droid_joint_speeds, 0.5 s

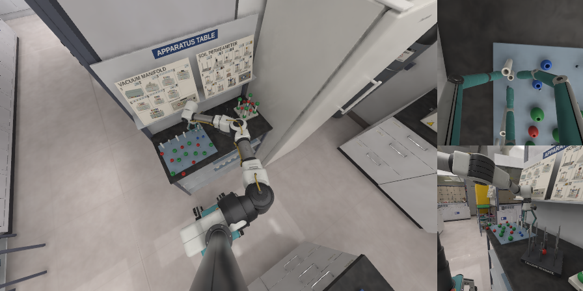R joints 78 24 -91 67 79 -77 -114, 722 -160 59, 7 1 -100, -92 38 -6, 31, tips 0 -23 199, 19 11 199, -19 11 199. Torso joints 457. Base. Camera 37 -35 1111, 39 -20 -90, -45 -89 0

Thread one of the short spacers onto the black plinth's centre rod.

[-0.05, -0.02, -0.01, -0.05, -0.02, 0.05, -0.02, 0.83, 0.000, -0.003, 0.003, 0.009, 0.005, 0.003, -0.009, 0.005, 0.004, 0.000, 0.000, 0.000, 0.000]
